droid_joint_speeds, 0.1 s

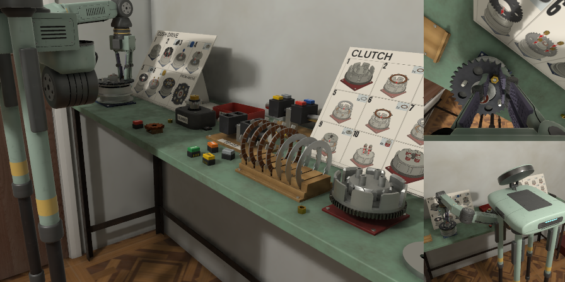R joints -95 113 88 80 68 95 -22, 574 445 109, 0 0 -100, 57 -82 0, 20. Torso joints 591. Base. Camera -90 -1032 356, 57 76 -31, 81 -59 1

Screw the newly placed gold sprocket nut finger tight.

[-0.01, 0.10, 0.11, 0.02, -0.11, -0.09, -2.15, 0.83, 0.005, 0.000, 0.000, 0.00]
